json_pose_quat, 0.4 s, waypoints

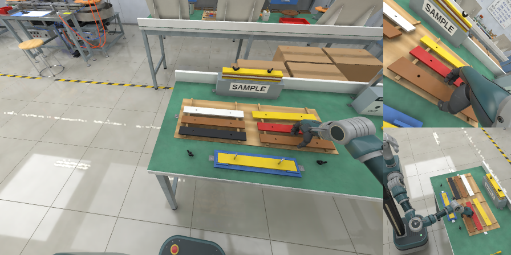R 566 -375 31, 0 -1 -100, 100 3 0, 50, tips 15 14 125, 24 79 126, 6 79 125, -10 41 66, -22 39 59. Base. Camera 128 7 572, 62 10 -78, 16 -99 0
{"arm": {"position": [0.566, -0.375, 0.031], "rotation": [0.003, 0.695, 0.719, -0.001], "gripper": 0.050, "thumb": [0.015, 0.014, 0.125], "index": [0.024, 0.079, 0.126], "middle": [0.006, 0.079, 0.125], "ring": [-0.010, 0.041, 0.066], "little": [-0.022, 0.039, 0.059]}, "base": [0.000, 0.000, 0.000]}

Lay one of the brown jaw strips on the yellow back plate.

{"arm": {"position": [0.566, -0.375, 0.022], "rotation": [0.000, 0.694, 0.720, 0.003], "thumb": [0.015, 0.014, 0.124], "index": [0.024, 0.080, 0.125], "ring": [-0.010, 0.040, 0.066], "little": [-0.021, 0.039, 0.059]}, "base": [0.001, 0.000, 0.000]}
